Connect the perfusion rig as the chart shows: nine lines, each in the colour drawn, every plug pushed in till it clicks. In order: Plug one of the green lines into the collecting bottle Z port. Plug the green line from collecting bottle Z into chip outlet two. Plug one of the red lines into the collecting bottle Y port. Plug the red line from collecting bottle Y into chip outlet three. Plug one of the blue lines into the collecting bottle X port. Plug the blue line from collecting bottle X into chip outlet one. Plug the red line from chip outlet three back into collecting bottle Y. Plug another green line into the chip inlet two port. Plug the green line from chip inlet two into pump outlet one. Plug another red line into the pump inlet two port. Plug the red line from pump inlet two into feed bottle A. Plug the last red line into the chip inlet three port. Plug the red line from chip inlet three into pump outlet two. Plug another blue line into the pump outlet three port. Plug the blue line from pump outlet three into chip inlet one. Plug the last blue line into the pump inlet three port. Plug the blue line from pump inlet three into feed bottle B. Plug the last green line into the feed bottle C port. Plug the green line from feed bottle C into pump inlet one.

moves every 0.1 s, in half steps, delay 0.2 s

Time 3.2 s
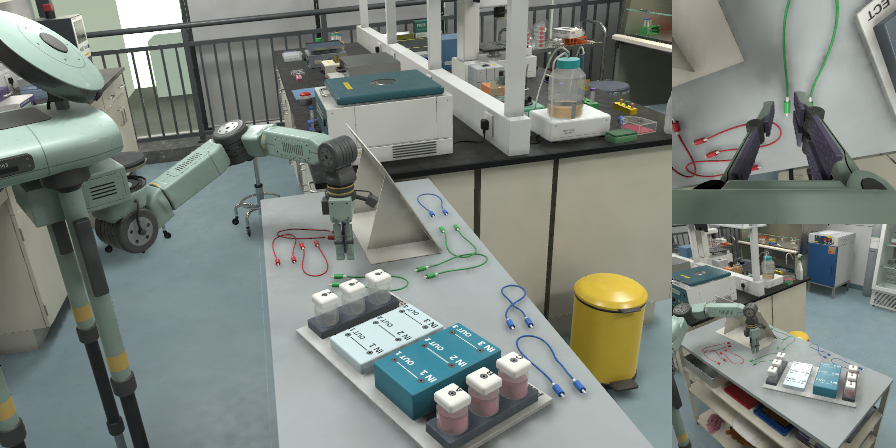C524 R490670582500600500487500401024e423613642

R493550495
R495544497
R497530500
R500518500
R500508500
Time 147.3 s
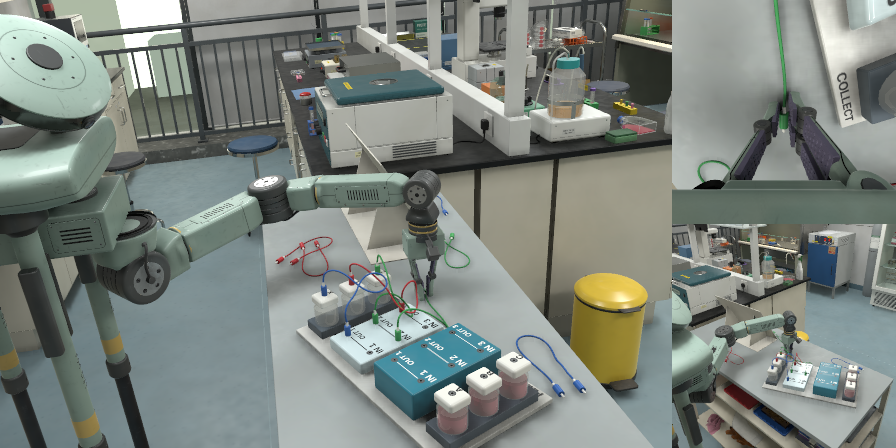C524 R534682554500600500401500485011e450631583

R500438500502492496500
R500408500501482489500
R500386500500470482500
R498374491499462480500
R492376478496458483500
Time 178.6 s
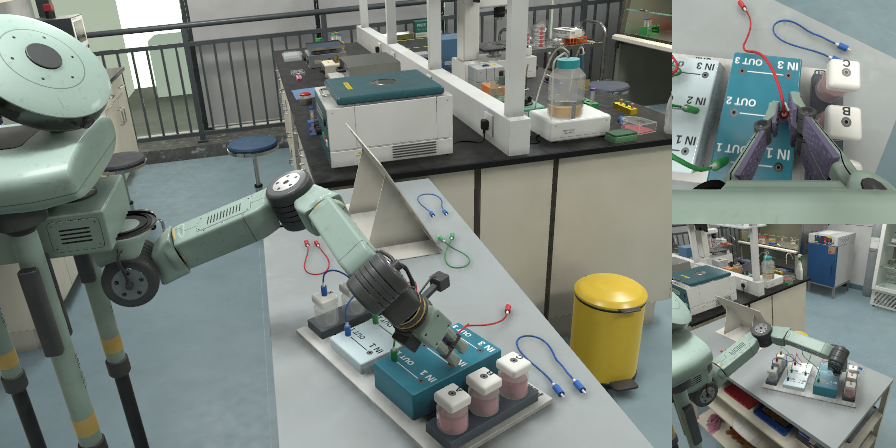C524 R534662466550578538561499421011e470612526

R499522498
hold
hold
R499514498
R499506498500500506513
R499502498
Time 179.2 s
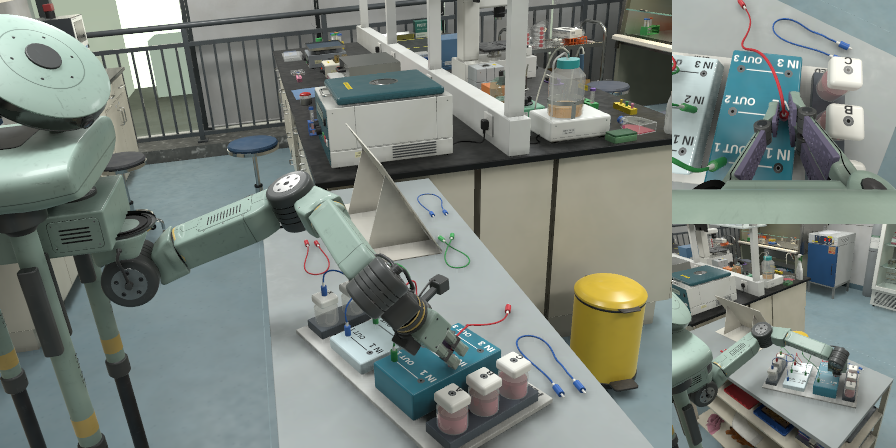C524 R534662466550578538561499421011e470612526

hold
hold
hold
R497498500
R495492497
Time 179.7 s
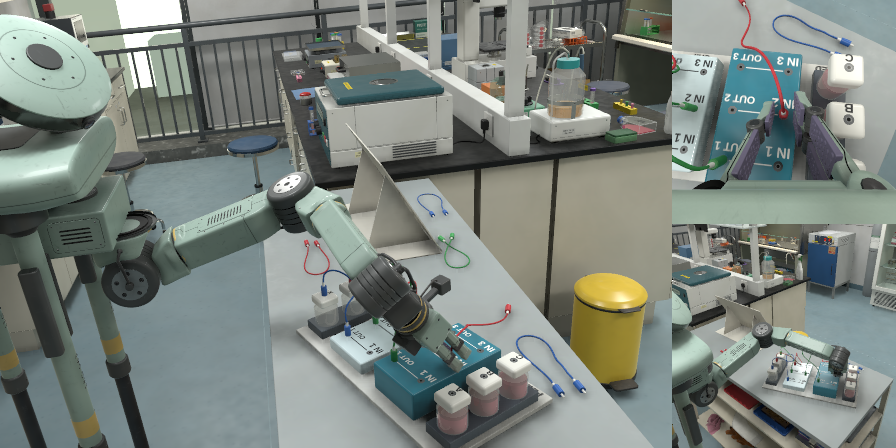C524 R534663465548579538561501421024e470612526

R485474489
R476454481
R473430478501506504500
R473408478501512510500e485464489
R479400484501526523500e485466495
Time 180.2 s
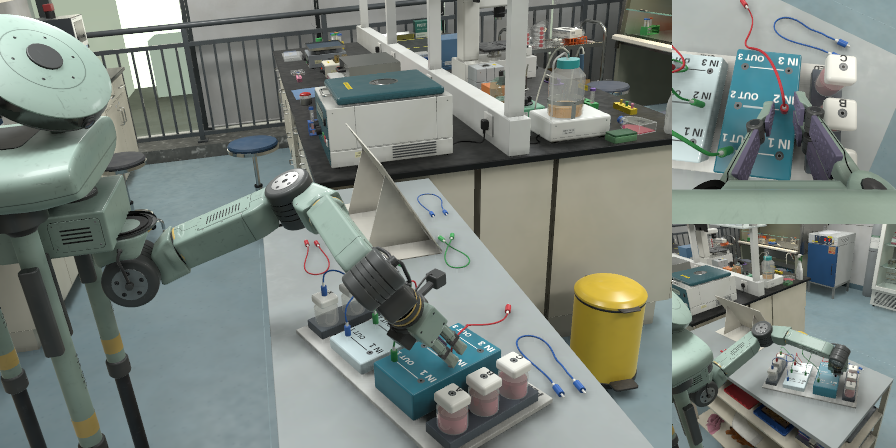C524 R530656463548579537561501421024e468607524

R487400490500542534500
R496402495498550538500
R499412498497552537500
R499438498498540525500
R499466498499524514500
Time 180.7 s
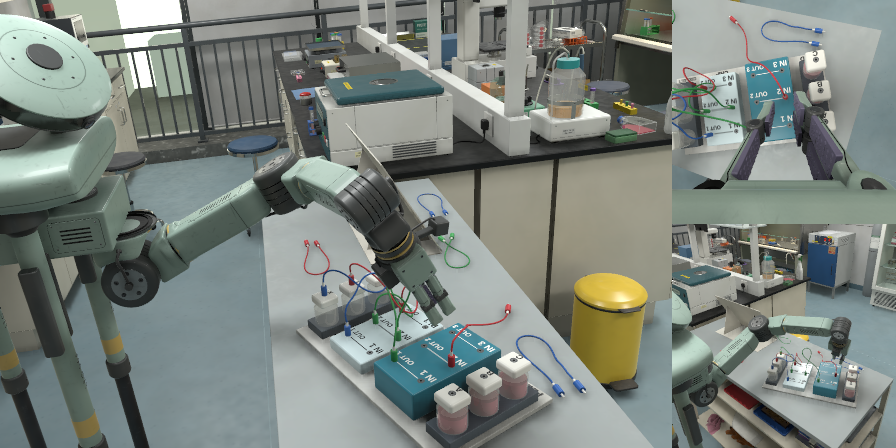C524 R526627459534592521525512404024e464599522

R502488499500510506500
R500496500
R500500500
hold
hold
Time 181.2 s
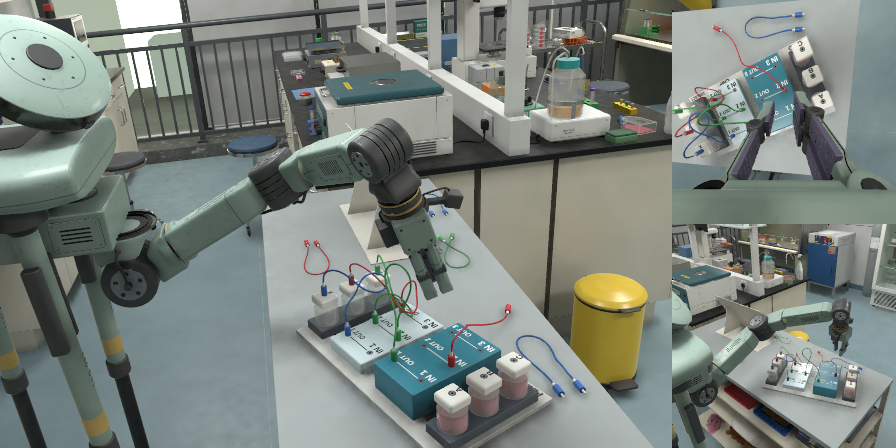C524 R526622459530594517513513402024e464597521

B507500500
B521500500
B537500500
B547500500
B549500500
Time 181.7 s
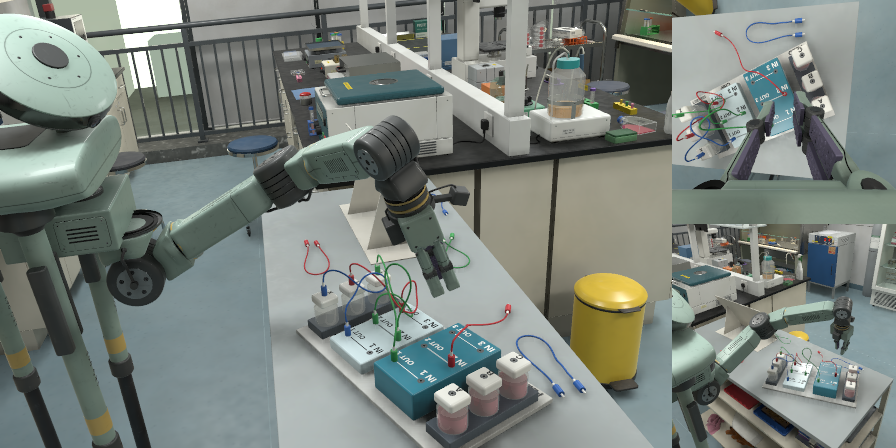C524 R533622460531594517514513402024e471597522

B541500500
B525500500
hold
hold
hold
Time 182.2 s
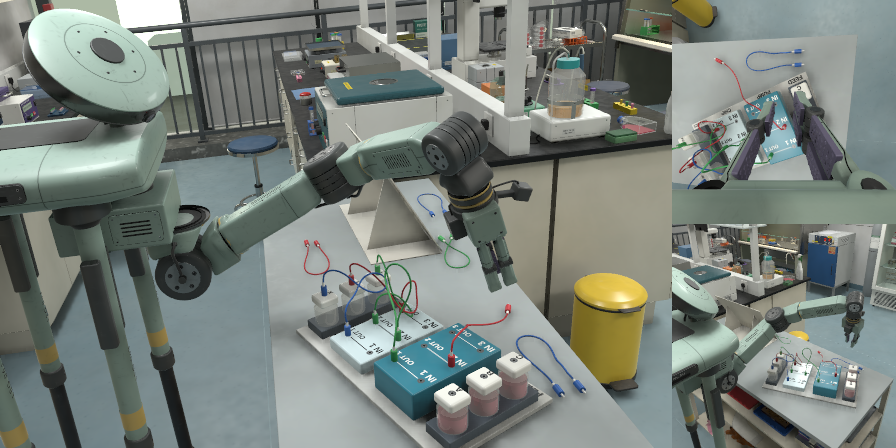C524 R552623463530594517514513402024e489597524

hold
hold
hold
hold
hold
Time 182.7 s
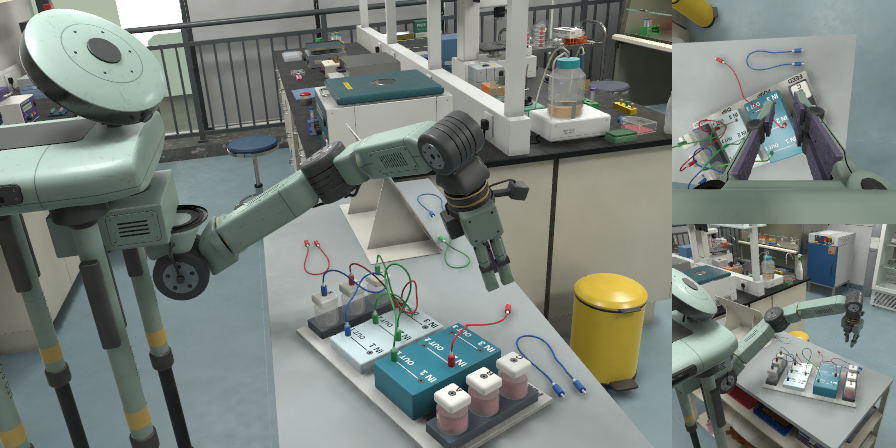C524 R551623463530594517514513402024e488597524

R502504506501506502500
R506508516504514505500
R513518536506530510500
R522528557509546516500
R528536573511560519500
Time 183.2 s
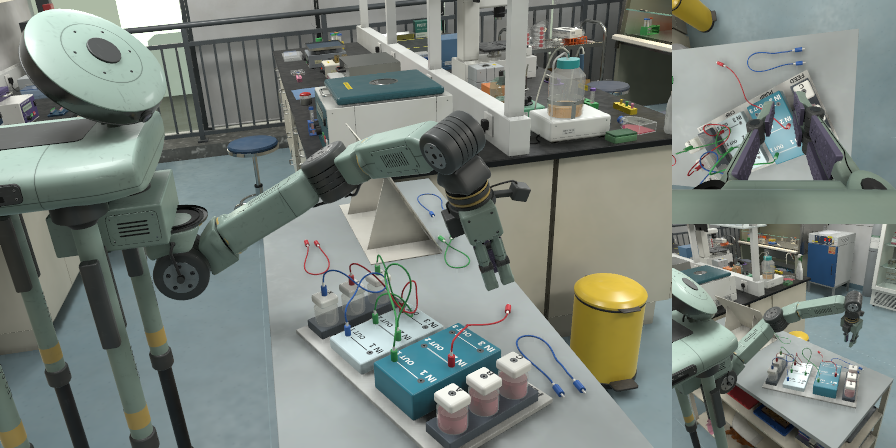C524 R553625468528595515497517401024e489598528

R529540580513568521500
R529542583510572521500
R529540580508572519500
R530540582508572519500
R530540582507572518500
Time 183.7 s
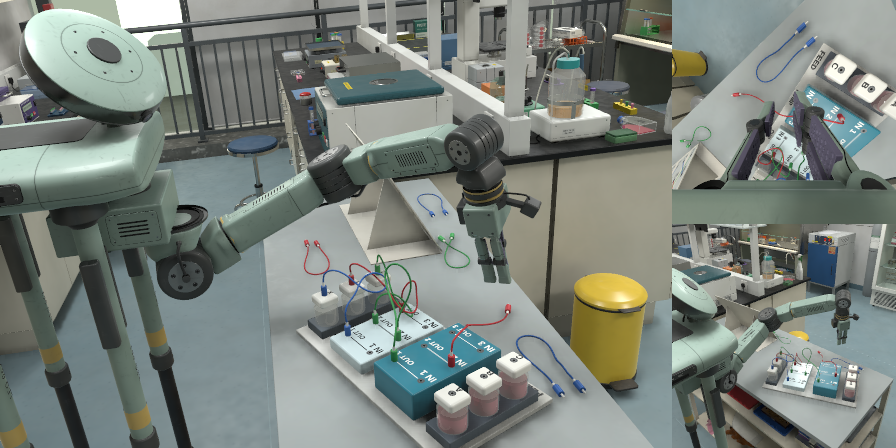C524 R561636489518598510437519425024e490606543

R532542583504574517500
R530542582503572516500
R529542580502572514500
R529544580500572513500
R528554576499568511500
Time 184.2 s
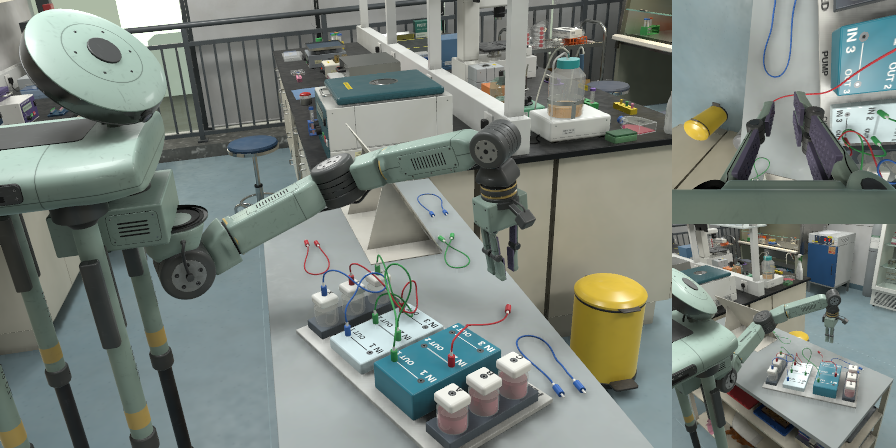C524 R569647511507600504402508482024e491613553

R527572574499564511500
R522584560499550508500
R519592550500540506500
R513584531500524503500
R506568513500512500500
